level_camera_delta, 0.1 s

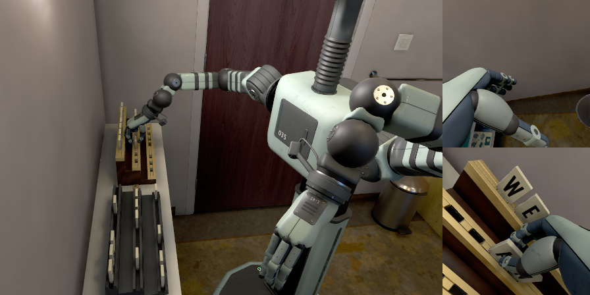R -260 746 1130, -4 100 0, -98 -4 -22, 15, tips 13 25 105, 20 53 105, 6 53 106, -8 35 51. L 141 428 357, 0 100 0, 67 0 74, 81, tips 13 10 103, 18 -89 104, 3 -89 105, -11 -90 102. Base. Camera 862, 5 55 83, 100 -10 0

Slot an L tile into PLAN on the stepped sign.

R500492500500500500501t500500500i500500500m500500500r500499504 L500500500 B500500500
